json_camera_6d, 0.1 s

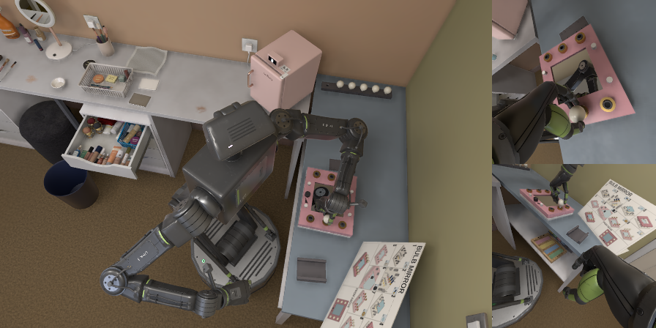R -26 442 1268, -2 24 97, 98 -18 6, 26, tips 15 18 124, 15 75 126, 6 43 74, -10 40 66, -21 39 59. L 339 221 1432, 1 77 64, 2 64 -77, 33, tips 16 -21 124, 24 -69 125, 6 -70 125, -11 -42 56, -22 -41 51. Base. Camera 1441, 0 -49 -87
{"right": {"position": [-0.026, 0.442, 1.268], "rotation": [-0.187, -0.955, 0.230, 0.982, -0.177, 0.061], "gripper": 0.026, "thumb": [0.015, 0.018, 0.124], "index": [0.015, 0.075, 0.126], "middle": [0.006, 0.043, 0.074], "ring": [-0.010, 0.040, 0.066], "little": [-0.021, 0.039, 0.059]}, "left": {"position": [0.339, 0.221, 1.432], "rotation": [1.000, -0.021, 0.003, 0.016, 0.637, -0.771], "gripper": 0.033, "thumb": [0.016, -0.021, 0.124], "index": [0.024, -0.069, 0.125], "middle": [0.006, -0.070, 0.125], "ring": [-0.011, -0.042, 0.056], "little": [-0.022, -0.041, 0.051]}, "base": [0.000, 0.000, 0.000]}

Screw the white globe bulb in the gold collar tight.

{"right": {"position": [-0.027, 0.442, 1.268], "rotation": [-0.187, -0.955, 0.230, 0.982, -0.177, 0.061], "gripper": 0.026, "thumb": [0.015, 0.018, 0.124], "index": [0.015, 0.075, 0.126], "middle": [0.006, 0.043, 0.074], "ring": [-0.010, 0.040, 0.066], "little": [-0.022, 0.039, 0.059]}, "left": {"position": [0.337, 0.220, 1.432], "rotation": [0.941, -0.297, 0.160, 0.312, 0.588, -0.747], "gripper": 0.043, "thumb": [0.015, -0.017, 0.124], "index": [0.024, -0.075, 0.125], "middle": [0.006, -0.075, 0.125], "ring": [-0.011, -0.041, 0.059], "little": [-0.022, -0.040, 0.053]}, "base": [0.000, 0.000, 0.000]}
